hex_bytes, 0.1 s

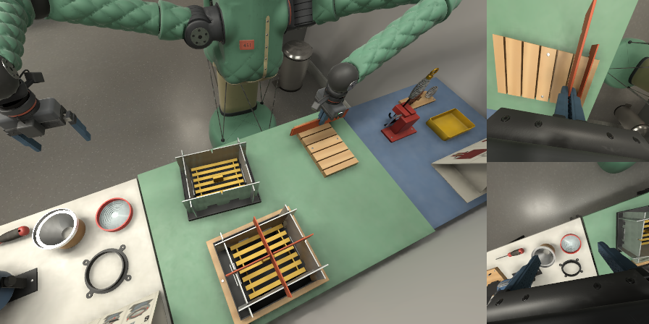R -459 511 342, 0 100 0, 96 0 29, 110. L 316 705 578, -1 100 0, -40 0 92, 3. Camera 810, 2 87 49, 100 -2 0

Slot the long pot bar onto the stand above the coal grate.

7FC7FC8058008008000008EA7E67618057FE80FFFF
